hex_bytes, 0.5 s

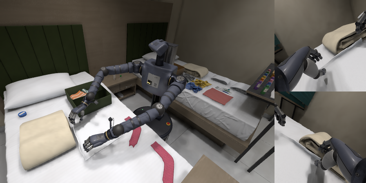R -407 780 685, -9 87 -48, -55 -45 -70, 35, tips 15 22 124, 21 72 125, 4 72 125, -12 72 121, -28 73 109. L -251 781 498, -49 87 -2, 79 45 42, 36, tips 15 -21 124, 21 -72 125, 4 -72 125, -12 -71 121, -27 -74 110. Base. Camera 1437, 4 56 83, 100 -7 0

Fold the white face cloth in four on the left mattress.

88A78F63D90173383DA428008008008008008007FF7F18078047EE7FF80080080087F8726377057357BEA4A800800800800800800800800800800800800800800800800800800
